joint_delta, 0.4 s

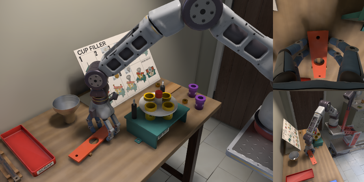R joints -40 50 82 0 48 -148, 798 420 23, 0 0 -100, -99 -14 0, 60, tips 19 -38 147, 18 38 147, -18 38 147, -18 -38 147. Torso joints 374. Base. Camera 236 836 657, 57 -61 -55, -74 -68 -1

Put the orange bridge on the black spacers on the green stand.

R500500500500499500484t500509500i500491500m500491500r500509500
